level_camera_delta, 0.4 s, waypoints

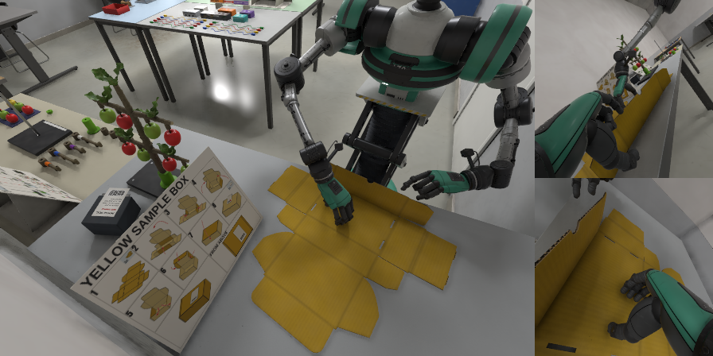R 180 699 460, -1 100 0, 67 0 -74, 54, tips 17 12 125, 21 82 125, 4 81 125, -12 81 121, -28 83 109. L 415 652 485, -62 78 -1, 78 62 1, 45, tips 14 -6 121, 15 -88 122, 6 -43 75, -10 -41 66, -21 -39 60. Base. Camera 1497, -5 75 66, 100 6 0

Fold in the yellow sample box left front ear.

R499510499501530500491t499513498i500495500m500496499r500500500 L491499447500519500501t500500500m500500500r500500500l500500500 B500500500
